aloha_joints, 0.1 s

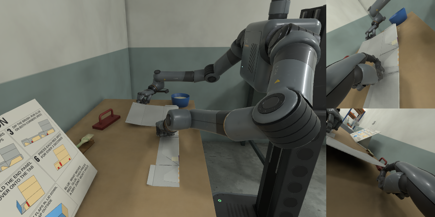R joints 27 35 -8 63 102 -62 -79, 653 -252 7, 27 44 -86, 44 74 51, 0, tips 35 77 95, 29 109 122, 6 40 65, -13 37 59. L joints 24 66 -64 121 44 -21 8, 456 91 -6, 10 -21 -97, -51 83 -23, 0, tips 35 -78 94, 30 -111 121, 6 -41 65, -13 -37 59. Torso joints 657. Base. Camera 358 841 440, 13 -92 -37, -99 -14 -1
[0.418, 1.150, -1.118, 2.113, 0.769, -0.361, 0.146, 0.00, 0.035, -0.078, 0.094, 0.030, -0.111, 0.121, 0.006, -0.041, 0.065, -0.013, -0.037, 0.059, 0.474, 0.611, -0.147, 1.099, 1.779, -1.086, -1.376, 0.00, 0.035, 0.077, 0.095, 0.029, 0.109, 0.122, 0.006, 0.040, 0.065, -0.013, 0.037, 0.059, 0.657, 0.000, 0.000, 0.000]

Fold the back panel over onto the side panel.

[0.425, 1.138, -1.124, 2.106, 0.764, -0.395, 0.153, 0.00, 0.035, -0.078, 0.094, 0.030, -0.106, 0.121, 0.006, -0.041, 0.065, -0.013, -0.038, 0.060, 0.498, 0.603, -0.117, 1.058, 1.841, -1.191, -1.448, 0.00, 0.035, 0.077, 0.095, 0.029, 0.110, 0.121, 0.006, 0.040, 0.065, -0.013, 0.037, 0.060, 0.657, 0.000, 0.000, 0.000]
